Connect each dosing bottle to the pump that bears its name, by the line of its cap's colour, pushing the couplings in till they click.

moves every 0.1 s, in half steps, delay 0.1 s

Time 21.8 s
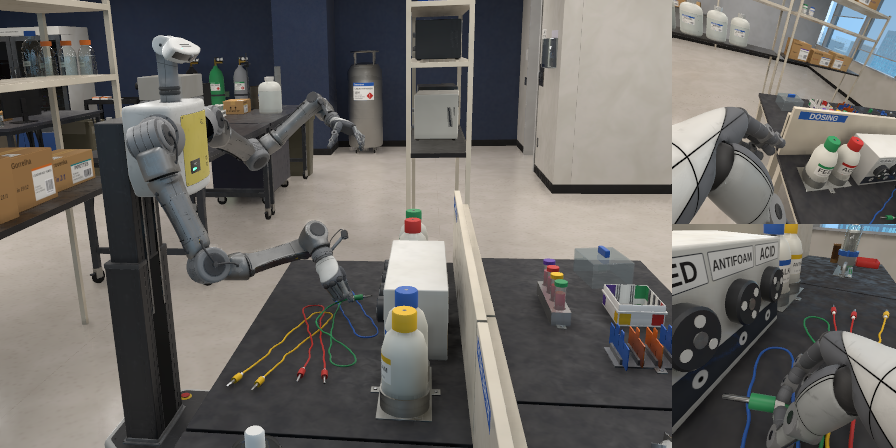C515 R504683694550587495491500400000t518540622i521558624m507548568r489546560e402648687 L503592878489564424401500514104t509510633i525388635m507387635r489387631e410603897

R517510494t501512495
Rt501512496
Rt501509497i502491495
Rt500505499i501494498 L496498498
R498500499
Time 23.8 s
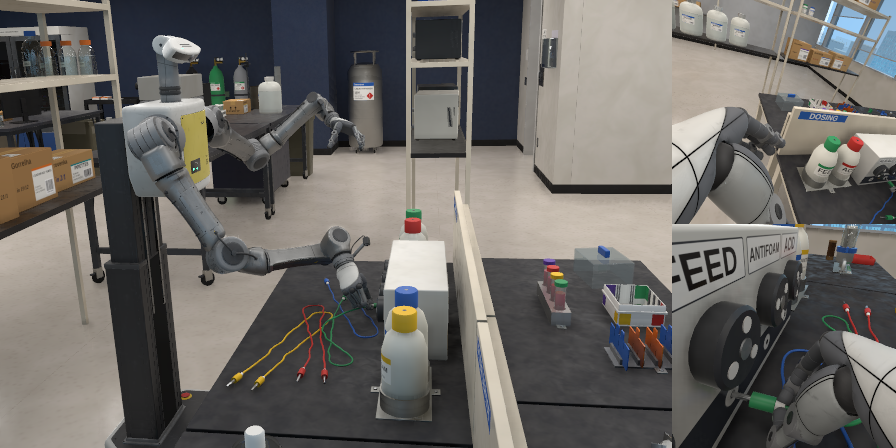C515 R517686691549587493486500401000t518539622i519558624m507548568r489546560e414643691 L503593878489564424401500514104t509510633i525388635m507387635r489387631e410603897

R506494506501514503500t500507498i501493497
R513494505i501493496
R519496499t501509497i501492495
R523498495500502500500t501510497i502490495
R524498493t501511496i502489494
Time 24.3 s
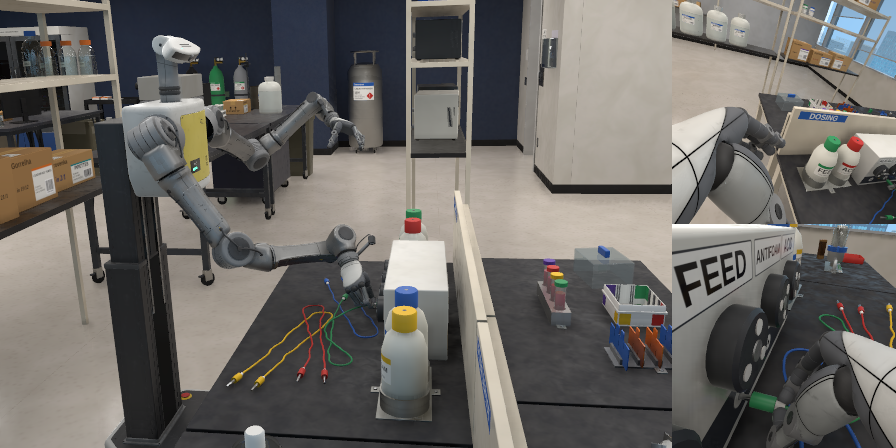C515 R520686692547588490480500402000t518539622i519558624m507548568r489546560e419640695 L503592878489564424401500514104t509510633i525388635m507387635r489387631e410603897

R526496494t501513496i502488494
R532496492t501514495i502487493
R534498491t501514495
R529498493t502514495
Rt502516495i496490495
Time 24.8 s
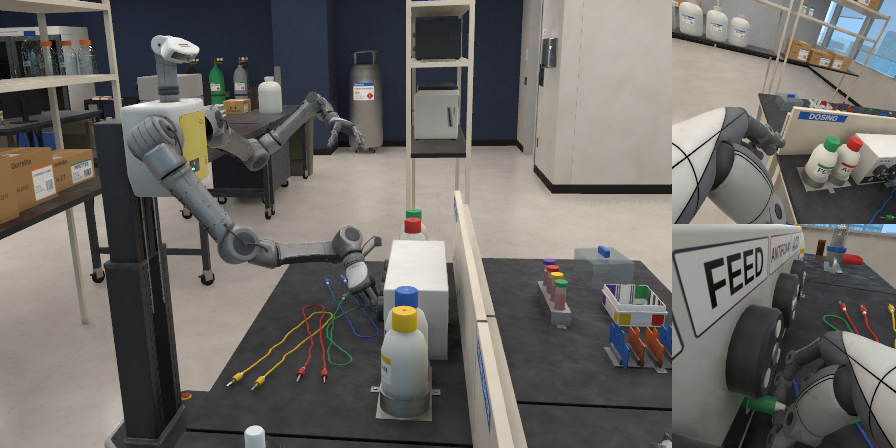C515 R523687690547588489478500402000t517536623i527556622m507548568r489546560e422638696 L503592878489564424401500514104t509510633i525388635m507387635r489387631e410603897

Rt502517494i494491496
R517490502t502517494
R506490501t502516494i499488494
R500490500t502515495e502500492
R496490503t501515495e501500494
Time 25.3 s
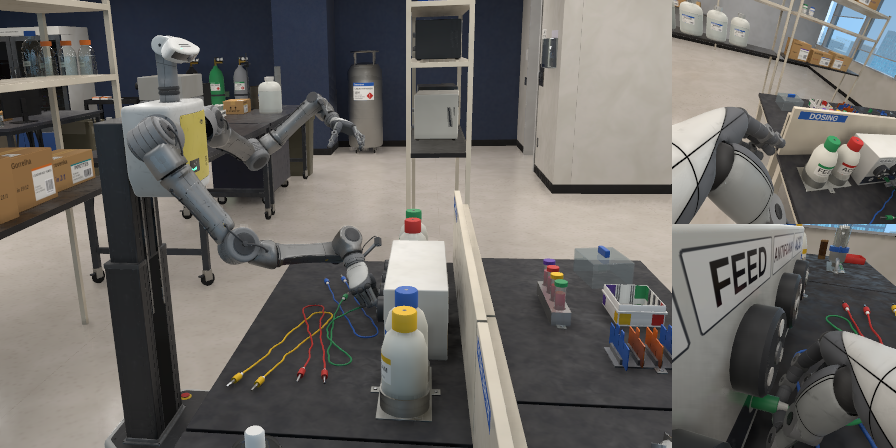C515 R524687691547587490479500402000t518538623i524558624m507548568r489546560e422638695 L504593878489564424401500514104t509510633i525388635m507387635r489387631e411603897

R496490503t502515495
Rt502515494 L494496499501500498500
Rt502515494
Rt502515494
R496498498t502515494
Rt502515494
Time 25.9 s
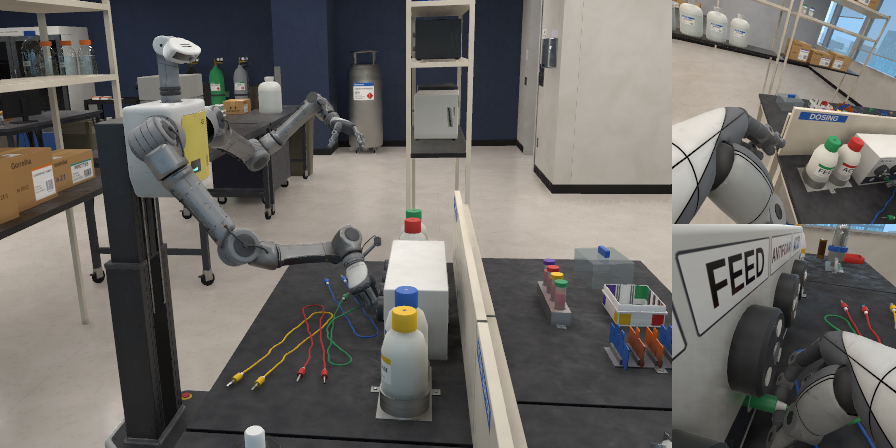C515 R523687691547588490479500402000t518538623i525558624m507548568r489546560e422638695 L504592878489564424401500514104t509510633i525388635m507387635r489387631e410603897

Rt502515494
Rt501515494 L496498498
R496498498t501515494
Rt501515494
Rt501515494
Rt501514494
Rt502514494
Rt501511495i497490494m500500501r500500501
Rt500501498i496501498m500499506r500498505
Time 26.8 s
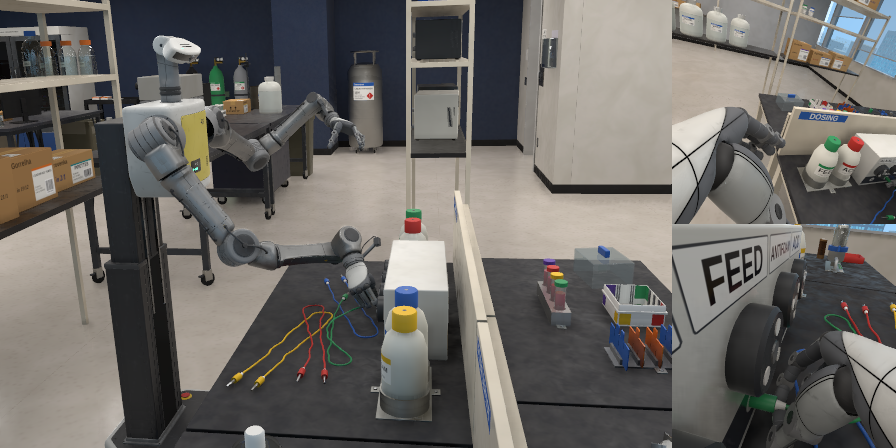C515 R523687691547587490479500402000t518539623i524557624m507548568r489546560e421638695 L503593878489564424401500514104t509510633i525388635m507387635r489387631e410603897

Rt499491499i496514500m500498509r500500507
Rt498488500i497519502m500500507r500498509
Rt498488500i497516501m500500507r500498507
Rt499494500i498507500
Rt500498500
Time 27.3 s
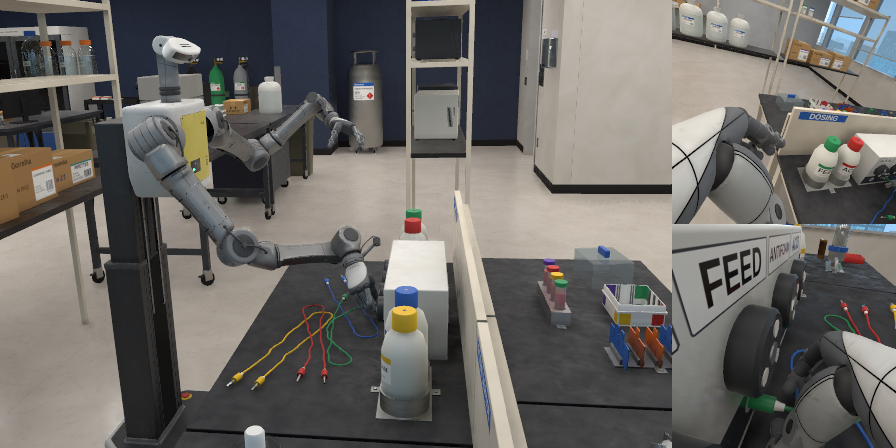C515 R523687690547587490479500402018t516526622i517575623m507547580r489543571e421638694 L503592878489564424401500514104t509510633i525388635m507387635r489387631e410603897

hold
hold
R498498499
R488486500
R472468505
R455456512499494497500
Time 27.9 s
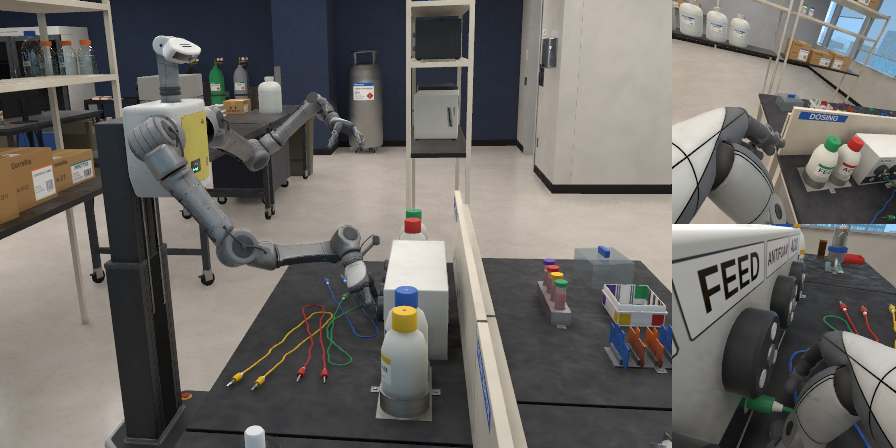C515 R521684691547587490479500402018t516526622i517575623m507547580r489543571e419640694 L503593878489564424401500514104t509510633i525388635m507387635r489387631e410603897

R441450516497486496500
R441454516497474494500
R452466517495462488500e435526444
R461476517493454487500
R466478520492450489500
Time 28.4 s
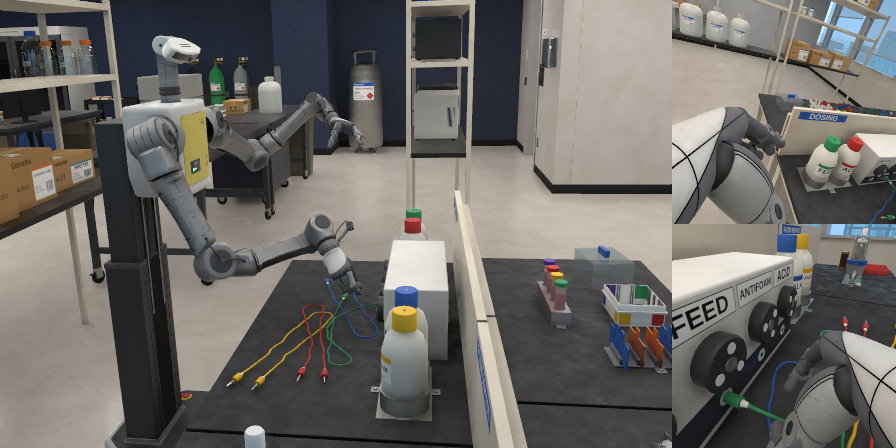C515 R508674696555583500505497400018t516526622i517575623m507547580r489543571e402647682 L503592878489564424401500514104t509510633i525388635m507387635r489387631e410603897

R470480522492450493500
R470482525491450495500e462496431
R472484526491450500500e472488430
R476484528492448502500e483484436
R479488530493448508500e492480441
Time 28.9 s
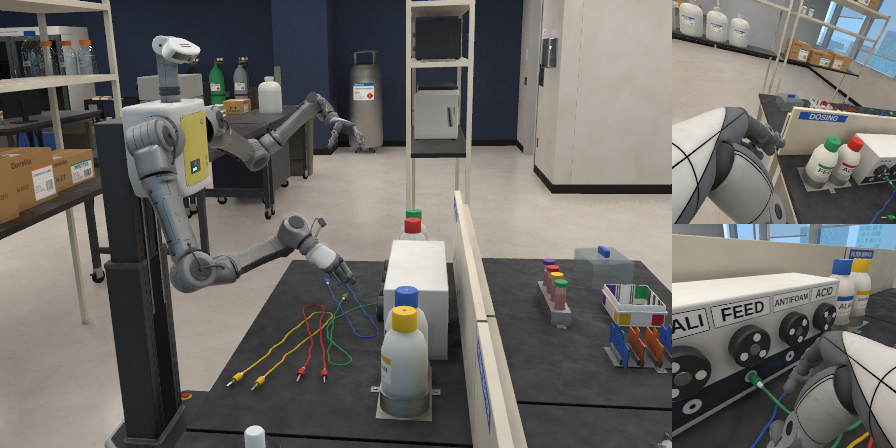C515 R502669703554583517544489411018t516526622i517575623m507547580r489543571e394647668 L503593878489564424401500514104t509510633i525388635m507387635r489387631e410603897

R481490531492450510500e501476444
R483494532492452514500e513470448
R482502533493452517500e523468453
R486512533493452521500
R491526529494454524500
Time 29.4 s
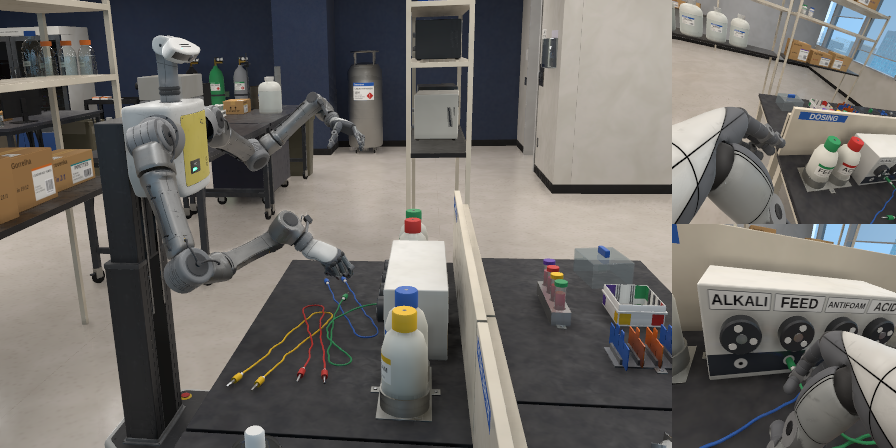C515 R496670714530590531582492443018t516526622i517575623m507547580r489543571e396639652 L503593878489564424401500514104t509510633i525388635m507387635r489387631e410603897

R497538521496464520500
R501548514498478512500
R500540509499488506500
R499518502
hold
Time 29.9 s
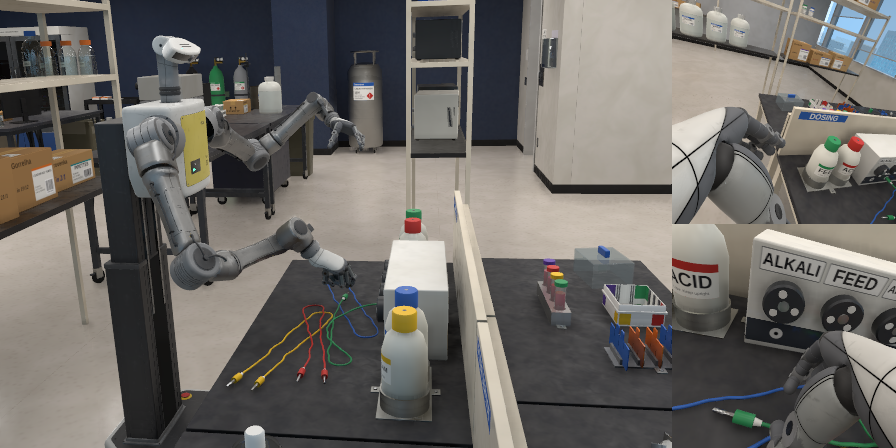C515 R495679718514594532592500460018t516526622i517575623m507547580r489543571e400637650 L503593878489564424401500514104t509510633i525388635m507387635r489387631e410603897

hold
R498502499
R502520505503494499500t501504500i501496500e504498500
R505540512505488498500t501505500i501495500e504498502
R506552515506486497500t501505500e501504507
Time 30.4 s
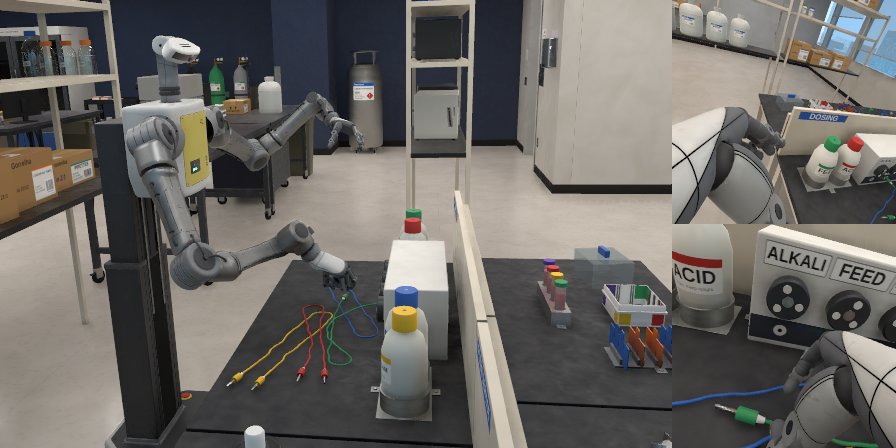C515 R496684719513593534593500464014t516529622i518572623m507547580r489543571e400636650 L503593878489564424401500514104t509510633i525388635m507387635r489387631e410603897

R506552515506486497500m500500499
R505542512t500506499i500494498m500500497r500501498
R502530508t500501500i500499500m499500500r500501500
R500516504m500500501
R497504501r500500501
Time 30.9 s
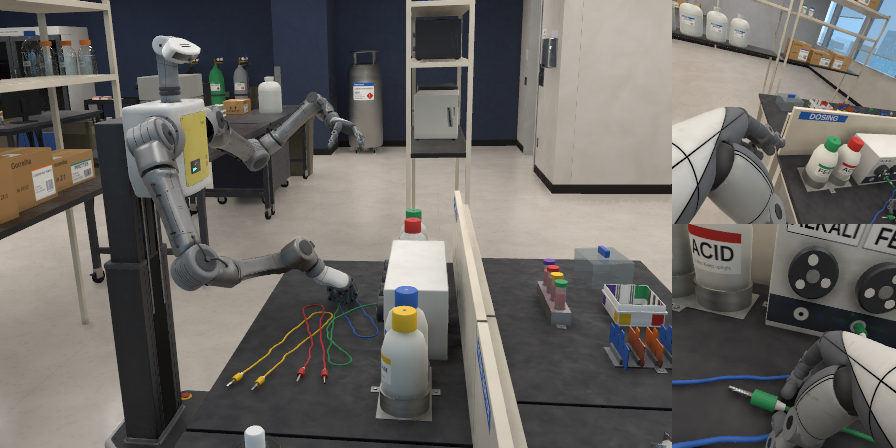C515 R497693722512592538595500470007t517534621i518569623m507547580r489544571e399638653 L503593878489564424401500514104t509510633i525388635m507387635r489387631e410603897

Rt500498501
Rt500497501
Rt500499501i500499500
Rt500503501i500496500
R496504500
Rt500504501i500496501
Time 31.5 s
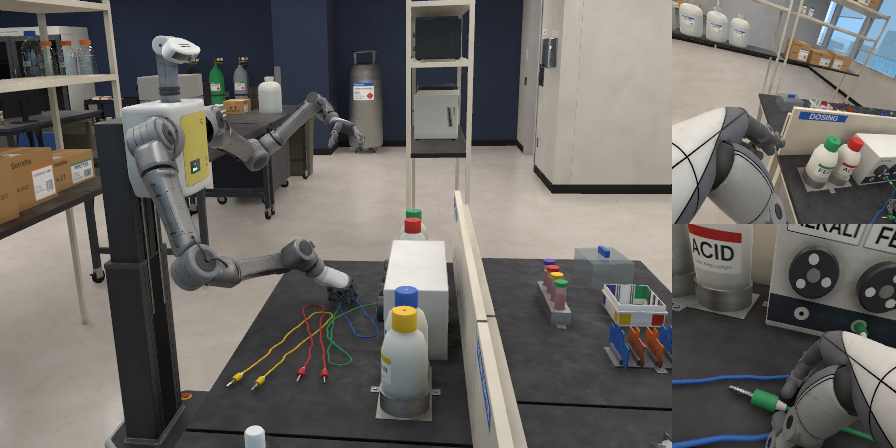C515 R497693722512592538595500470006t517535622i518567623m507547580r489544571e399638653 L503593878489564424401500514104t509510633i525388635m507387635r489387631e410603897

Rt501504500i501496500
Rt501504500i501495500
Rt501505500i501495500
Ri500495500
R499500497t500500501i499500500
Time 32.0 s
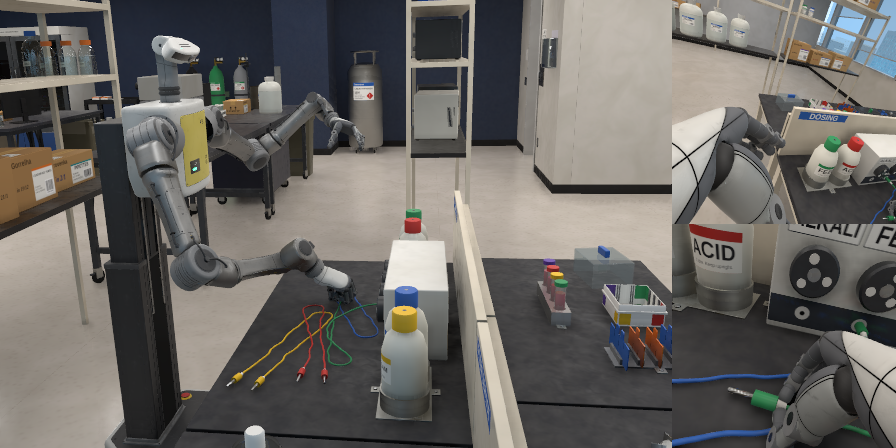C515 R497693723512592538595500470000t518539622i519561624m507547580r489544571e399639654 L503593878490564424401500514104t509510633i525388635m507387635r489387631e410603897

R499478497t501505498i501495497m500500499r500500499
R499448497498498499500t501511496i502490495m500500497r500500497
R498414499490492492500t501512496i502489495m500500496e525470471
R496394503482484488500t501510497i501491496r500500497
R496392503475476484500t501511496i502490495m500500497r500500497
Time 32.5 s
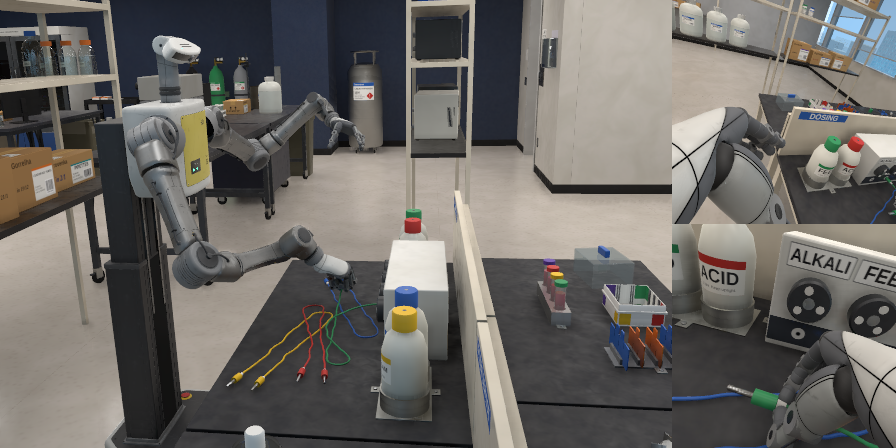C515 R497681722514593534596496474000t518540622i519559623m507547577r489544569e401636650 L503593878489564424401500514104t509510633i525388635m507387635r489387631e410603897

R499394506471472482500t501512495i502488494m500500497r500500497
R505400516469470481500t501513495m500500497r500500497e557448479
R512406527469470481500t501513495m500500497r500501497e569446490
R520416538469470481500t501513495m500500497r500501497e574450506
R527426547468470480500t501513495m500500497r500501497
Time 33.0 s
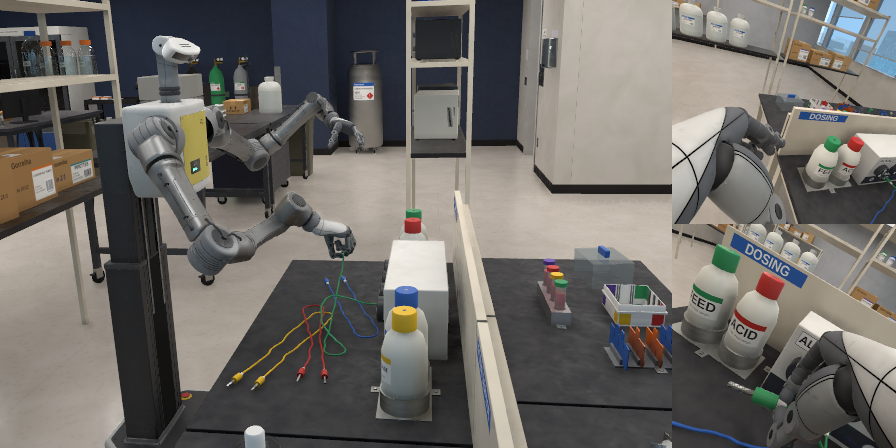C515 R500653727525596511596474506000t518541622i519559623m507547572r489545563e418621644 L503593878489564424401500514104t509510633i525388635m507387635r489387631e410603897

R530434553468470480500t501509497i502492496m500500497r500501497
R533442557469470481500t500506498i501495498m500501497
R533448559469470481500t500506498r500501499
R535452560469470481500m500501499e567450539
R537454561469470481500e564448542
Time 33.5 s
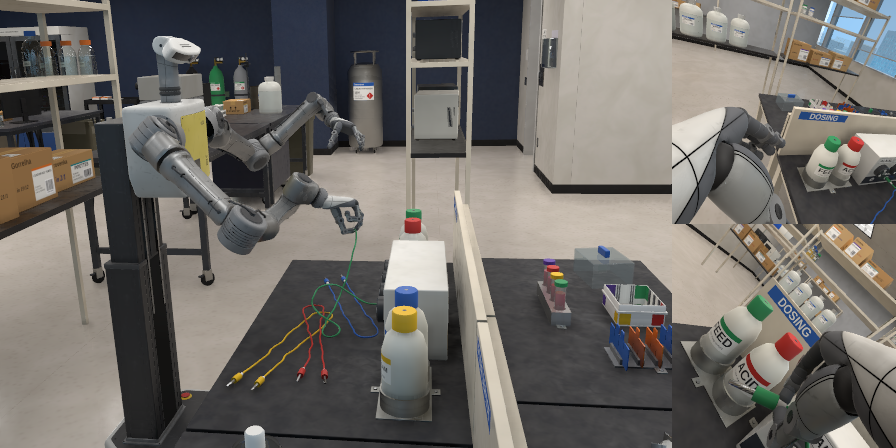C515 R510638742542590492584465540000t518540623i519560624m507548568r489546560e436610653 L503593878489564424401500514104t509510633i525388635m507387635r489387631e410603897

R537458561470470479500t501507497i501493497e558450543
R535458560470472479500t501508497i502492496e556448544
R535458560469470481500t501509496i502491495
R537456561469470481500t501511496i502489495
R537458561470470479500t501512495i501488494
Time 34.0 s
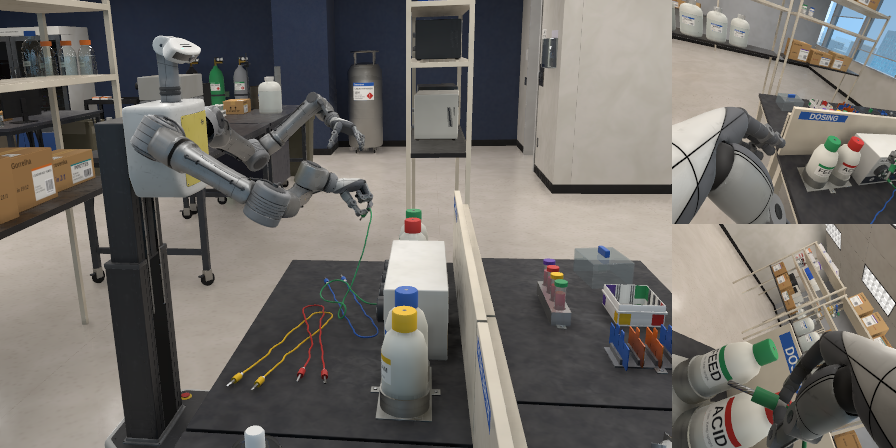C515 R520628757559579482566467568000t518540622i520559623m507548568r489546560e448598662 L503593878489564424401500514104t509510633i525388635m507387635r489387631e410603897

R538456560470470479500t501513495i502487494
R540458561471470482500t501513495
R546458562471470482500t501513495e536436554
R552462558470470479500t501513495e533436557
R561466554470470479500t501513495
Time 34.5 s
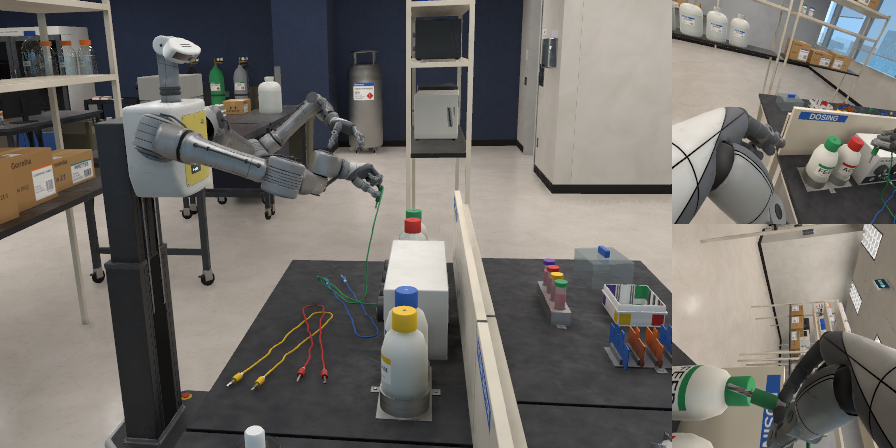C515 R535616775579559480536482591000t518540622i520559624m507548568r489546560e460580678 L503593878489564424401500514104t509510633i525388635m507387635r489387631e410603897

R573474545469470481500t501513495
R586486531471472482500t501513495
R592500516476476485500t501513495
R579510502487484491500t501513495
R557512492t501513495
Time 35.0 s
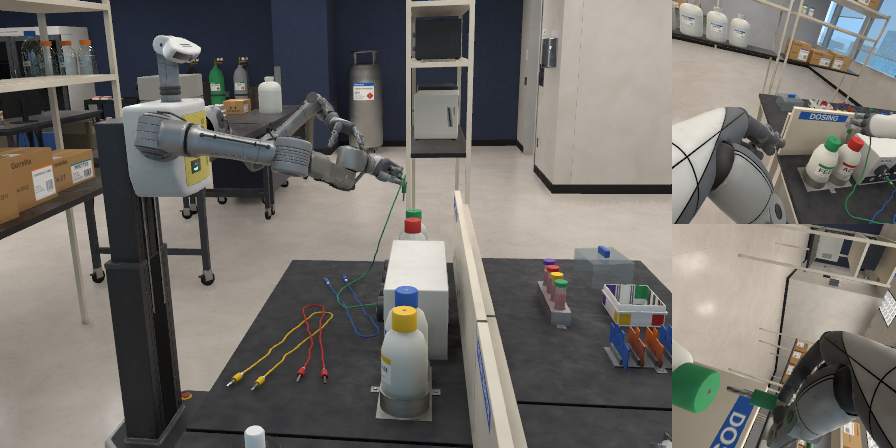C515 R557613783590542487514501599000t518540622i520559624m507548568r489546560e463573692 L503593878489564424401500514104t509510633i525388635m507387635r489387631e410603897

R528508490t501513495
Rt501513495
Rt501512495i501489494
R497498496t501508497i501493496
Rt500506498i501494497
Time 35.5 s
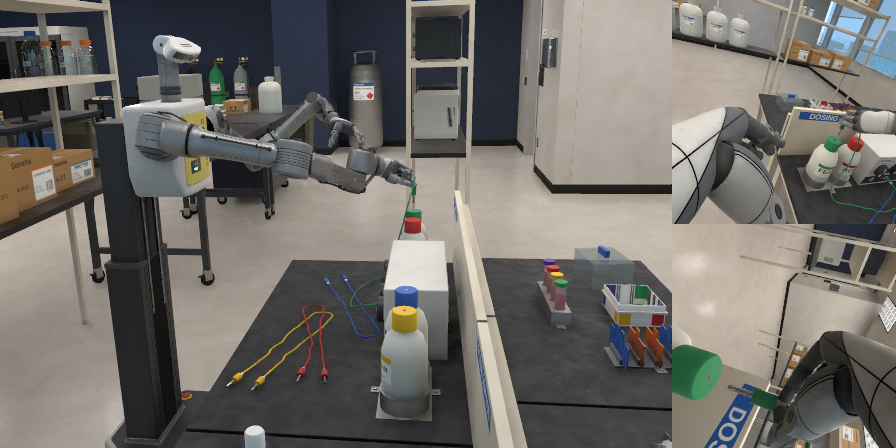C515 R561615782590542488514500599000t518540622i519559624m507548568r489546560e463575694 L503592878490564424401500514104t509510633i525388635m507387635r489387631e410603897

hold
R496498498
R496500498t501507498
R496506498
R497516501
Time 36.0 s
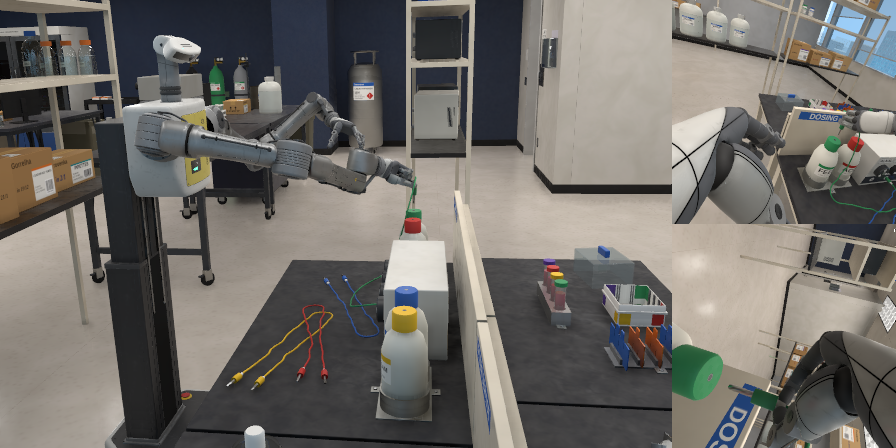C515 R561616782590543488514500599000t518540623i519559624m507548568r489546560e463576694 L503593878489564424401500514104t509510633i525388635m507387635r489387631e410603897

R497522501
R497522501
R497518501
R496512498
R497512496
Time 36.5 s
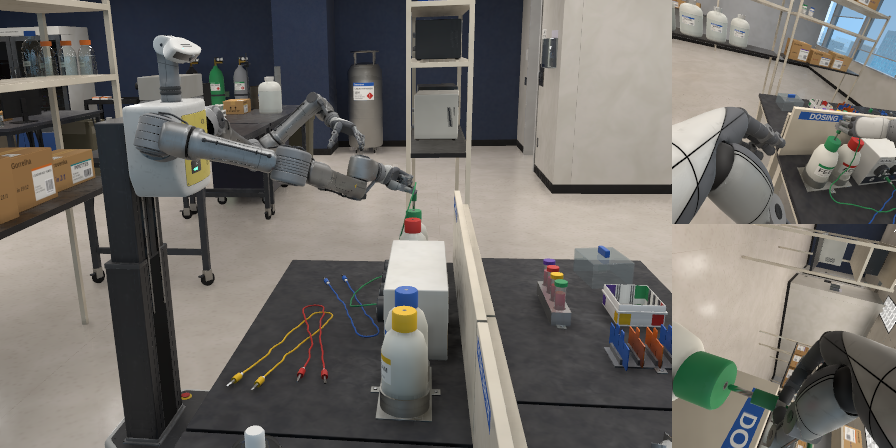C515 R562621783590543488514500599000t518540623i519559624m507548568r489546560e462580696 L503593878489564424401500514104t509510633i525388635m507387635r489387631e410603897

R496510498
R496506498
hold
hold
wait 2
R496496498
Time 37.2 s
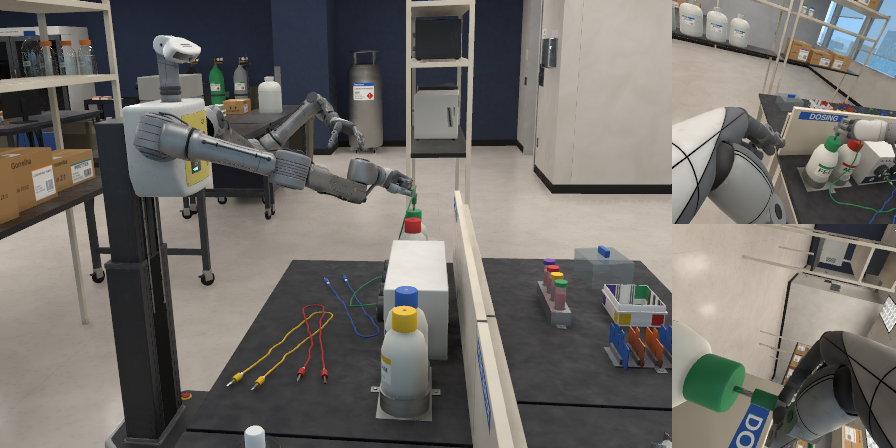C515 R562623783590543488514500599000t518540623i519559624m507548568r489546560e461583696 L503593878489564424401500514104t509510633i525388635m507387635r489387631e410603897

hold
R495496497
hold
R496496498
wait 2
R492500498501500494500e499512506
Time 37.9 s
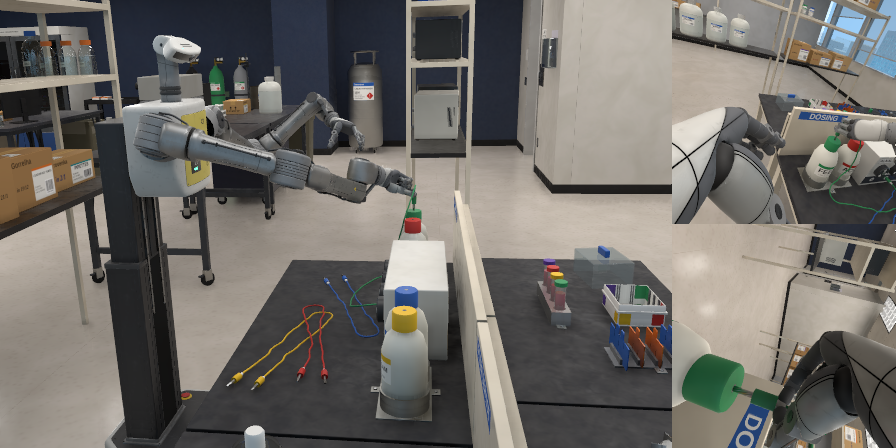C515 R561623783590543488514500599000t518540623i519559624m507548568r489546560e461582696 L503593878489564424401500514104t509510633i525388635m507387635r489387631e410603897

R490504497503500490500e492530502
R491512495
R496518495
R496520498
R496526498t501509497i502492496
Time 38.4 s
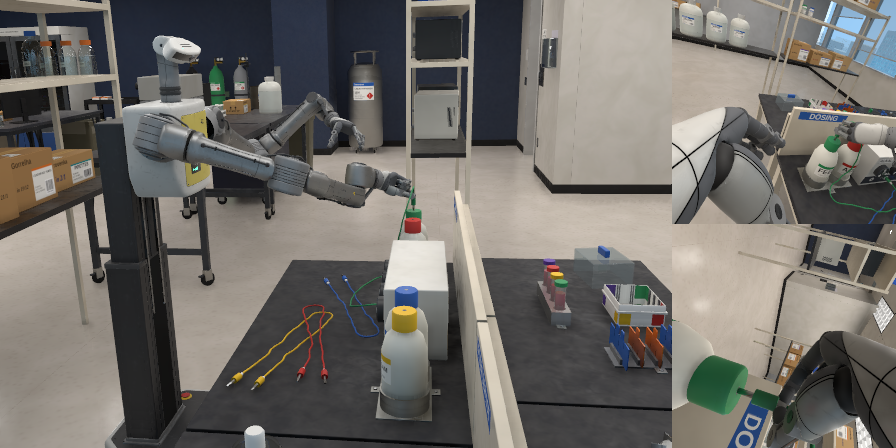C515 R560625783591539488514498599000t518540623i519560624m507548568r489546560e460588696 L503592878490564424401500514104t509510633i525388635m507387635r489387631e410603897

R498530499t501510496i502490495
R496530498t501512495i502489494
R495538497t501513495i502488494
R496542498t502514494i503487493
R496542498t502514494
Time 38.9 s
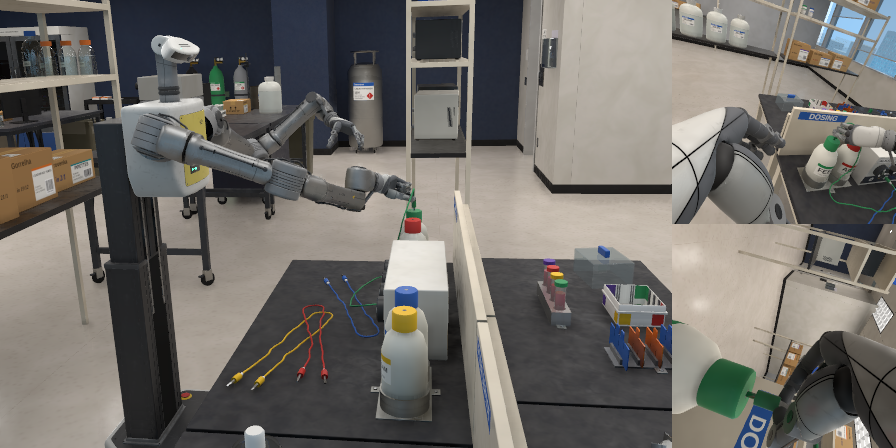C515 R561627783592538488514498599000t518540623i519560624m507548568r489546560e458591698 L503592878490564424401500514104t509510633i525388635m507387635r489387631e410603897

Rt502514494
R495514497t502514494
R492506498t501514494
R492500498t501514494
R493494496t501514494
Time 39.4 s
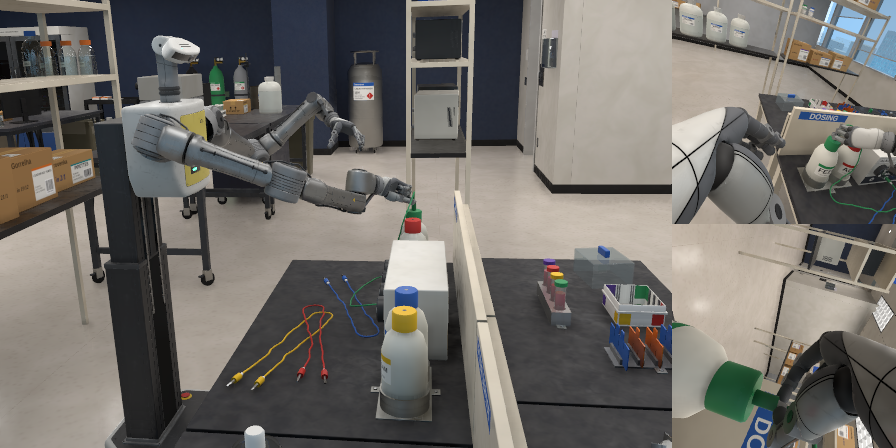C515 R561629783591539488514497599000t518540623i522560624m507548568r489546560e458592697 L503593878489564424401500514104t509510633i525388635m507387635r489387631e410603897

R495494497498500499500t502514494 L496496498
Rt501513495
Rt501513495
Rt501513495
Rt501513495
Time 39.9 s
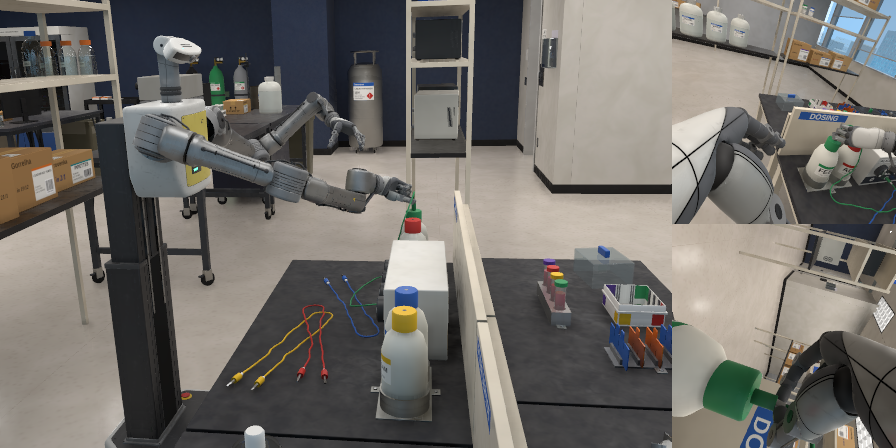C515 R561628783591539488514498599000t518541622i522560624m507548568r489546560e458591696 L503593878489564424401500514104t509510633i525388635m507387635r489387631e410603897

Rt500507497i498492495m500500503r500499502
Rt499495499i497503498m499499506r500499506
Rt498487500i497513500m499499511r500496508
Rt498486500i498515500m500499508r500497508
Rm500500505r500499505
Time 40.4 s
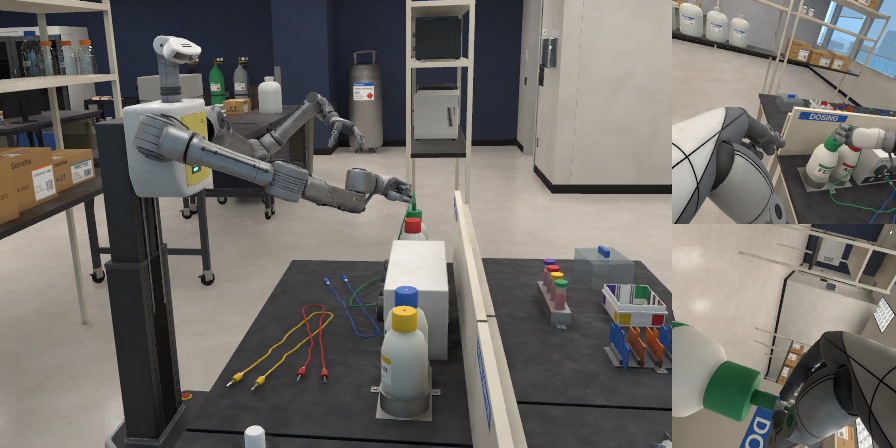C515 R560628783591539488514498599012t516530622i518571624m507547578r489543569e458591696 L503592878489564424401500514104t509510633i525388635m507387635r489387631e410603897

R496498498i499504500m500500502r500501503
Rt500499500
Rm500500501
hold
R494496499
R477488501
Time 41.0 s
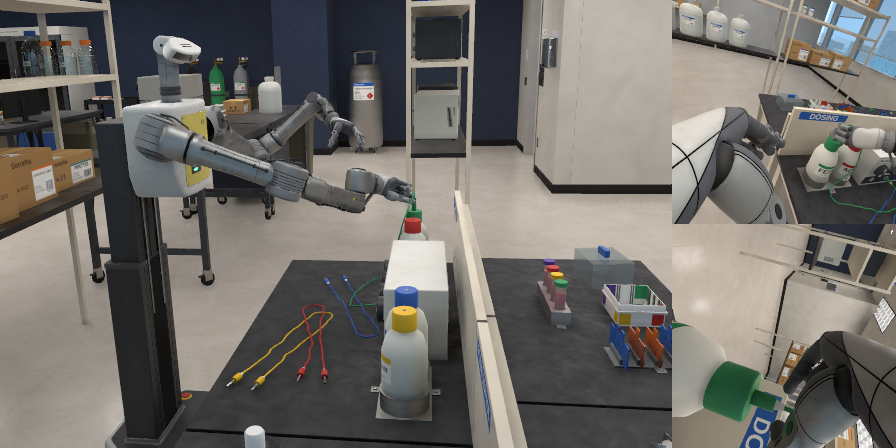C515 R560628783591539488514498599018t516526622i518575624m507547580r489544572e459591696 L503593878489564424401500514104t509510633i525388635m507387635r489387631e410603897

R455478503502500501500
R426468505506502506500
R407462508511506513500e506470460
R400460511521510523500e505472466
R402460512531514531500e502486476
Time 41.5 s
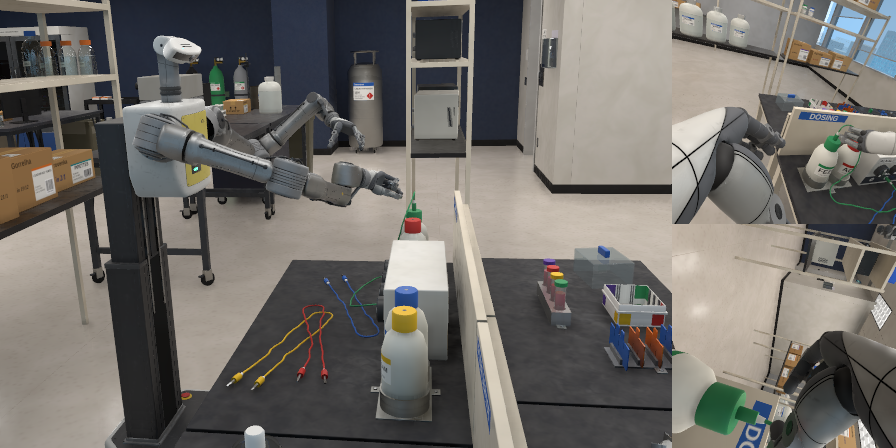C515 R547623784590543488515495599018t516526622i518575624m507547580r489544572e460586688 L503593878489564424401500514104t509510633i525388635m507387635r489387631e410603897

R407464511534516534500e498496478
R410470505535518535500e494508481
R412484497534518537500
R419502485533520536500
R433524472533520536500
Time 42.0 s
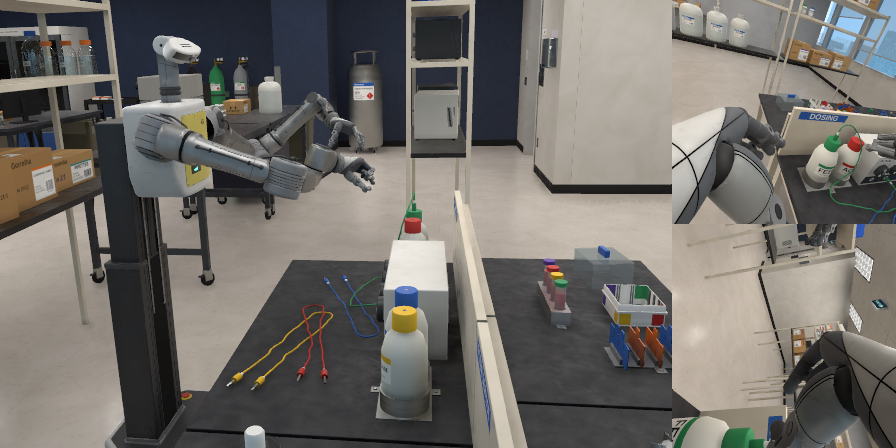C515 R520616786569573495536472589018t516526622i518575624m507547580r489544572e457589679 L503593878489564424401500514104t509510633i525388635m507387635r489387631e410603897

R446544461533520536500
R463558455533520536500
R476564453533522536500
R486566451530522537500e456556464
R489568450528522536500e457548467
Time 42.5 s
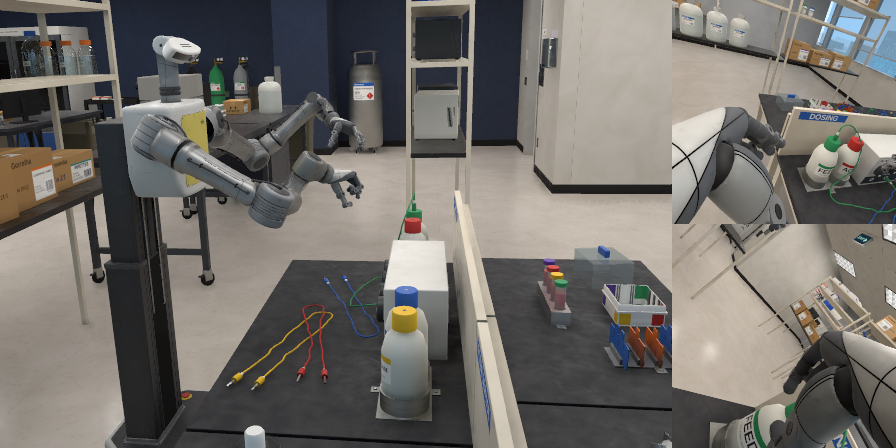C515 R508630777542590509562464570018t516526622i518575624m507547580r489544572e446606669 L503593878489564424401500514104t509510633i525388635m507387635r489387631e410603897

R491568450528524536500e453550470
R490570447528524536500e452550471
R490572447528524536500e451548473
R489574449526526535500e451544477
R489578450524526536500
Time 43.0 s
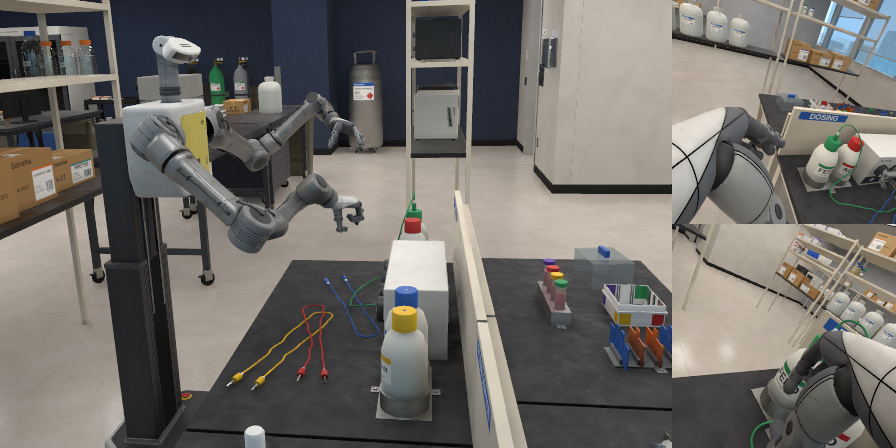C515 R505650764514595528585474546018t516526622i518575624m507547580r489544572e432619660 L503593878489564424401500514104t509510633i525388635m507387635r489387631e410603897

R488584455524526536500
R488592464524528536500
R489596474523526533500
R492588489516518525500
R495570502508510514500
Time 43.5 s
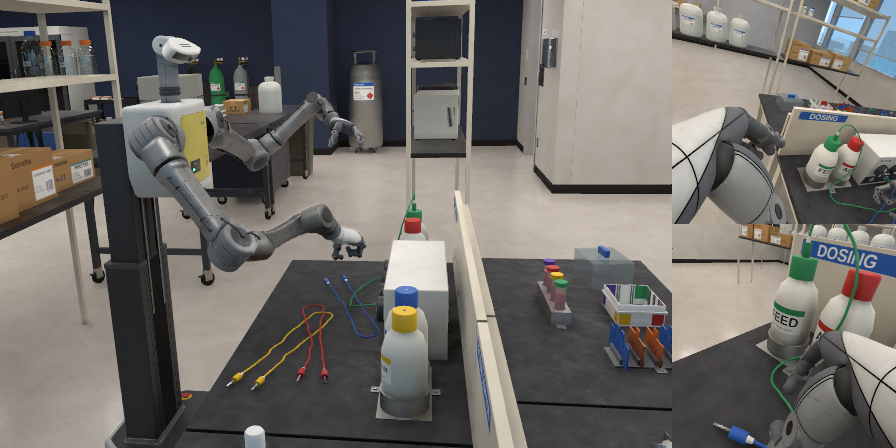C515 R502673756493588547598497521018t516526622i518575624m507547580r489544572e421630661 L503593878489564424401500514104t509510633i525388635m507387635r489387631e410603897

R494538506
R496512503
hold
hold
R497516510500498500500t500502500i500498500
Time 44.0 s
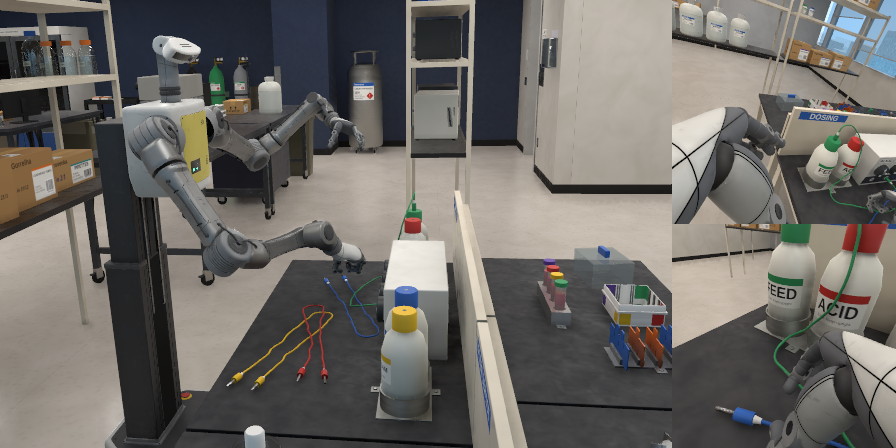C515 R501681757491587549598500518018t516526622i518575624m507547580r489544572e419632663 L503593878489564424401500514104t509510633i525388635m507387635r489387631e410603897

R496538520500496500500t501505500i500495500
R494550528501494498500t501505500e505510532
R494548527501494498500t500502499i500498499
R495538522t500506499i501494498m500500498r500500498
R495526513t500501500i500499500m500500501r500500499
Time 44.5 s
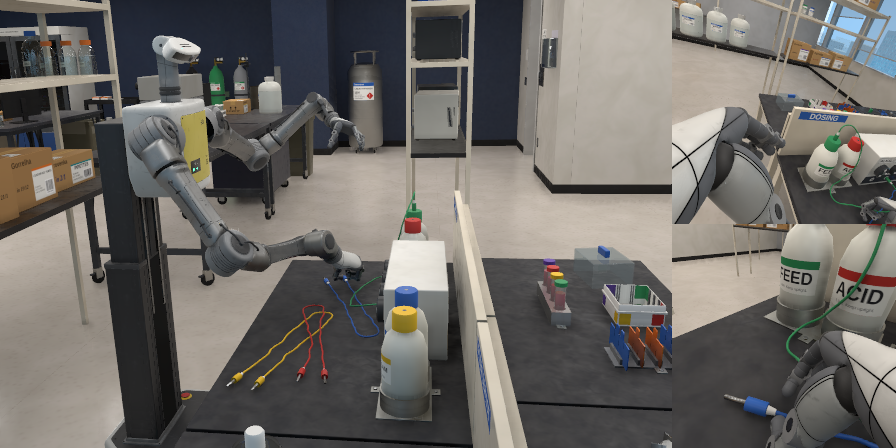C515 R501691763489586549597500522012t516531622i518571623m507547580r489544571e420635670 L503593878489564424401500514104t509510633i525388635m507387635r489387631e410603897

R496512507t500505499i501495499m500500499r500500499
Rt500499501i500501501m500500501r500500501
Rt500498501
hold
Rt500499501i500500501
R499502497t500503501i500496501
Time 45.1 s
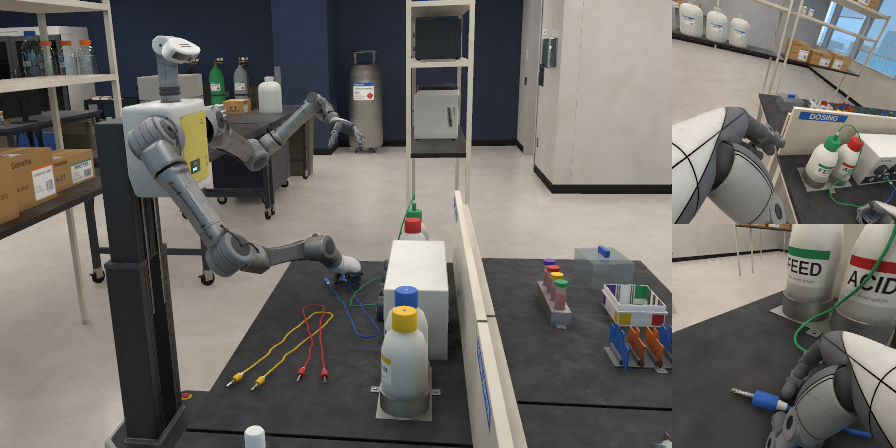C515 R500693764489586549597500522007t517534621i519568623m507547580r489544571e419636672 L503593878489564424401500514104t509510633i525388635m507387635r489387631e410603897

hold
R499502497t500504500i500496500
Rt500504500i500495500
Rt500504500
Rt500504501i500496501
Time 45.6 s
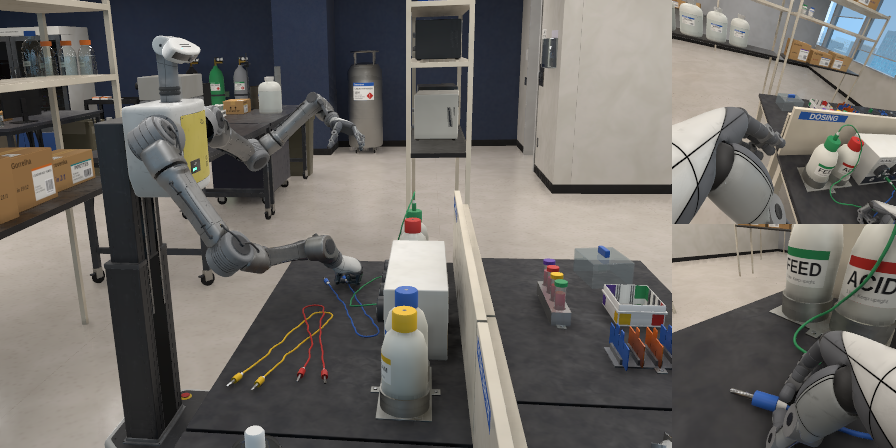C515 R501693764489586549597500522000t518539622i519562623m507547580r489544571e419635672 L503593878489564424401500514104t509510633i525388635m507387635r489387631e410603897

Rt500501500i500499500
R497498496t500505498i501494497m500500498r500500498
R497478496500504500500t501510495i502490494m500500496r500500497
R497454496500510500500t501509496r500500497
R496440495500524500500t500506498i501494498m500500497r500500497
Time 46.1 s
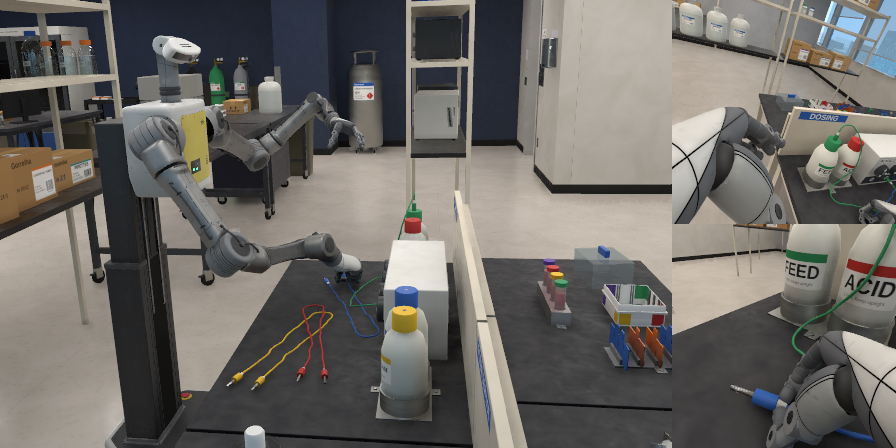C515 R501691764490586549598500520000t518540622i519560623m507547577r489544569e419636671 L504593878489564424401500514104t509510633i525388635m507387635r489387631e410603897

R493440492500538500500t500505499m500500497r500500497
R493444484500546500500t500507498i501494498m500500497r500500497e456536531
R492450477500548500500t501509497i502492496m500500497r500501497e459532532
R495460468500548500500t501510496i502491495m500500497r500501497
R494470460500548500500t501511496i502490495m500500497r500501497
